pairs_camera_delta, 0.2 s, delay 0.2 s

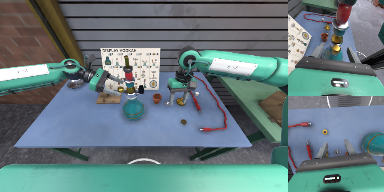R 168 27 479, 2 81 59, -99 10 -10, 56. L -123 -43 479, 89 33 31, -5 75 -66, 78. Base. Head 0 48. Camera 543, 0 -67 -75

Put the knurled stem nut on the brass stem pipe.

R: position x=+49 y=+69 z=+48 rotation rx=+7.9 ry=-17.7 rz=-16.0 | L: position x=+0 y=+0 z=+0 | base forward=+0 left=+0 turn_left=+0.0
